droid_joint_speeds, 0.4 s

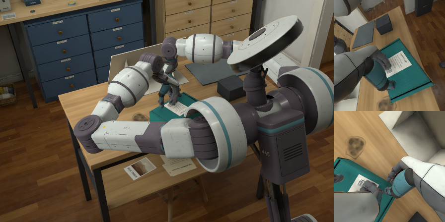R joints 104 23 -84 79 83 -94 39, 724 -18 933, -64 -19 -74, 71 22 -67, 19, tips 21 37 153, 30 76 155, 6 76 155. L joints 90 40 -66 107 82 -79 -11, 650 67 961, -12 20 -97, -28 93 23, 51, tips 22 -21 153, 30 -93 155, 6 -93 154. Torso joints 464. Base. Camera -710 718 2101, 71 -34 -62, -45 -89 -2

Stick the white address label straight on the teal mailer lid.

[0.00, 0.00, 0.00, 0.00, 0.00, 0.00, 0.00, 0.97, 0.003, 0.006, 0.001, 0.000, 0.000, 0.000, 0.000, 0.000, 0.000, -0.03, 0.03, -0.01, 0.18, -0.07, 0.00, 0.13, 0.54, 0.000, 0.000, 0.000, 0.001, -0.003, 0.001, -0.001, -0.002, 0.000, 0.000, 0.000, 0.000, 0.000]
